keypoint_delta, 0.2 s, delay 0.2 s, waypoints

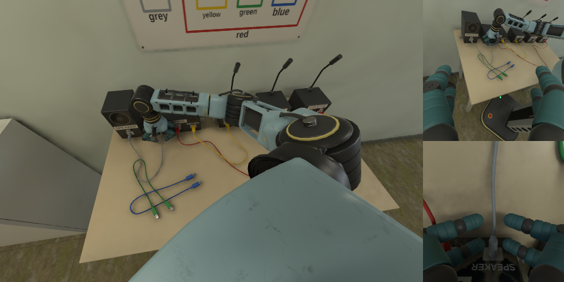R -214 556 385, -1 100 1, -98 -1 -17, 23, tips 19 -19 109, 19 20 109, -19 19 109, -19 -19 109. L -402 217 -87, 36 49 79, 93 -31 -22, 112, tips 19 66 131, 19 -66 131, -19 -66 131, -19 66 131. Base. Head -45 56. Camera 578, 0 83 56, 100 0 0

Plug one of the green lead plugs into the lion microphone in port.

R526465476495501511480496515t500496500i500504500m500504500r500496500 L501500500499500501499500501 B500500500
